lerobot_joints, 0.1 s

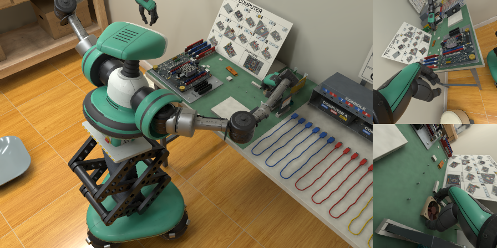R joints 106 57 -85 70 121 -66 -84, 667 -302 869, 35 -1 -93, 10 100 2, 55, tips 15 11 125, 24 81 125, 7 81 125, -10 40 59, -21 40 54. L joints 28 126 -7 100 158 -71 -63, 455 365 1025, 1 0 -100, -49 87 0, 13, tips 15 -33 125, 24 -61 126, 7 -61 126, -10 -41 66, -21 -39 59. Torso joints 127. Base. Camera -416 -951 1964, 44 51 -74, 76 -65 -1
{"right_j1.pos": 106.3, "right_j2.pos": 56.7, "right_j3.pos": -85.0, "right_j4.pos": 69.8, "right_j5.pos": 121.0, "right_j6.pos": -66.0, "right_j7.pos": -84.2, "right_grip.pos": 58, "right_thumb_x.pos": 15.1, "right_thumb_y.pos": 10.9, "right_thumb_z.pos": 124.6, "right_index_x.pos": 23.9, "right_index_y.pos": 81.3, "right_index_z.pos": 125.1, "right_middle_x.pos": 6.5, "right_middle_y.pos": 81.4, "right_middle_z.pos": 125.1, "right_ring_x.pos": -9.6, "right_ring_y.pos": 40.2, "right_ring_z.pos": 58.8, "right_little_x.pos": -21.1, "right_little_y.pos": 40.0, "right_little_z.pos": 53.5, "left_j1.pos": 28.3, "left_j2.pos": 126.4, "left_j3.pos": -7.3, "left_j4.pos": 99.6, "left_j5.pos": 158.5, "left_j6.pos": -70.5, "left_j7.pos": -63.0, "left_grip.pos": 14, "left_thumb_x.pos": 15.4, "left_thumb_y.pos": -32.6, "left_thumb_z.pos": 124.7, "left_index_x.pos": 24.0, "left_index_y.pos": -60.9, "left_index_z.pos": 126.1, "left_middle_x.pos": 6.7, "left_middle_y.pos": -60.6, "left_middle_z.pos": 125.5, "left_ring_x.pos": -9.7, "left_ring_y.pos": -40.6, "left_ring_z.pos": 66.0, "left_little_x.pos": -21.3, "left_little_y.pos": -39.5, "left_little_z.pos": 59.5, "t1.pos": 127.2, "forward.pos": 0.0, "left.pos": 0.0, "turn_left.pos": 0.0}

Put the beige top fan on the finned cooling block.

{"right_j1.pos": 108.7, "right_j2.pos": 56.9, "right_j3.pos": -86.2, "right_j4.pos": 70.8, "right_j5.pos": 121.3, "right_j6.pos": -66.4, "right_j7.pos": -82.8, "right_grip.pos": 42, "right_thumb_x.pos": 15.2, "right_thumb_y.pos": 24.0, "right_thumb_z.pos": 123.5, "right_index_x.pos": 23.6, "right_index_y.pos": 74.1, "right_index_z.pos": 124.9, "right_middle_x.pos": 6.3, "right_middle_y.pos": 75.0, "right_middle_z.pos": 123.9, "right_ring_x.pos": -9.6, "right_ring_y.pos": 41.1, "right_ring_z.pos": 57.1, "right_little_x.pos": -21.0, "right_little_y.pos": 40.8, "right_little_z.pos": 52.5, "left_j1.pos": 28.4, "left_j2.pos": 126.3, "left_j3.pos": -7.4, "left_j4.pos": 99.7, "left_j5.pos": 158.4, "left_j6.pos": -70.5, "left_j7.pos": -63.1, "left_grip.pos": 14, "left_thumb_x.pos": 15.4, "left_thumb_y.pos": -32.2, "left_thumb_z.pos": 124.7, "left_index_x.pos": 24.0, "left_index_y.pos": -60.8, "left_index_z.pos": 126.1, "left_middle_x.pos": 6.8, "left_middle_y.pos": -59.9, "left_middle_z.pos": 125.6, "left_ring_x.pos": -9.7, "left_ring_y.pos": -40.6, "left_ring_z.pos": 66.1, "left_little_x.pos": -20.9, "left_little_y.pos": -39.5, "left_little_z.pos": 59.2, "t1.pos": 127.6, "forward.pos": 0.1, "left.pos": -0.2, "turn_left.pos": 0.0}
